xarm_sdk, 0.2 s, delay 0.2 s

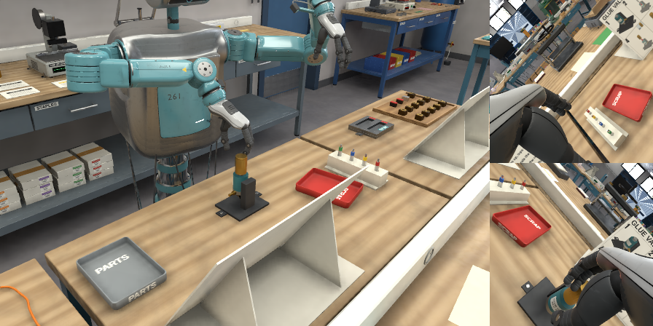R 508 -41 154, 0 0 -100, 93 36 0, 41, tips 15 19 124, 24 75 125, 7 75 126. L 449 347 338, 0 0 -100, -100 0 0, 96, tips 15 12 123, 21 -106 124, 4 -106 125. Base. Camera 1331 -609 660, -71 52 -48, 57 82 3
right.set_servo_cartesian([508.1, -41.4, 154.3, 179.8, 0.1, 111.0])
right.set_gripper_position(362)
right.move_thumb(15.0, 18.9, 124.4)
right.move_index(24.0, 75.0, 125.5)
right.move_middle(7.3, 74.6, 125.5)
left.set_servo_cartesian([448.9, 347.3, 338.4, -180.0, -0.1, -90.0])
left.set_gripper_position(850)
left.move_thumb(15.1, 12.0, 123.1)
left.move_index(21.2, -105.7, 124.2)
left.move_middle(4.1, -106.2, 125.3)
base.move(0.0, 0.0, 0.0)

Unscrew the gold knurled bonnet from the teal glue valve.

right.set_servo_cartesian([514.6, -82.0, 153.3, 180.2, 0.1, 110.7])
right.set_gripper_position(334)
right.move_thumb(15.0, 18.2, 124.6)
right.move_index(24.5, 74.7, 125.3)
right.move_middle(5.6, 69.7, 124.8)
left.set_servo_cartesian([449.2, 346.6, 338.3, -180.0, 0.0, -90.0])
base.move(0.1, -0.2, 0.0)
